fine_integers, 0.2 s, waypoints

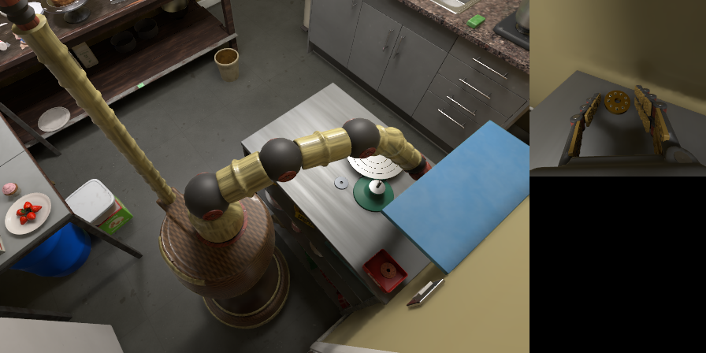R 677 -612 25, 4 -85 -52, -97 -15 17, 70. Base. Camera -89 -377 1146, 32 35 -88, 66 -75 -6
67709,-61151,2493,17706,-13712,8116,6984,0,0,0

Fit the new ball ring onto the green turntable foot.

67702,-61144,2388,17714,-13706,8107,4393,2,-8,1
